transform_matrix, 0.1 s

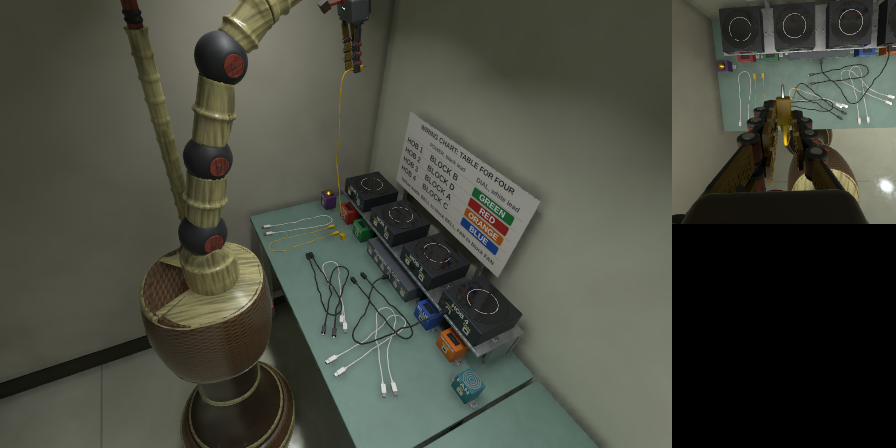R 523 228 850, 17 7 -98, 15 -99 -5, 15. Base. Camera 124 -779 1164, 27 71 -65, 95 -30 7
matrix: 0.975 0.146 0.167 0.523 0.136 -0.988 0.071 0.228 0.176 -0.046 -0.983 0.850; gripper: 0.015
base: 0.000 0.000 0.000

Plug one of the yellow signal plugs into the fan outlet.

matrix: 0.975 0.146 0.167 0.523 0.136 -0.988 0.071 0.228 0.175 -0.046 -0.983 0.850; gripper: 0.000
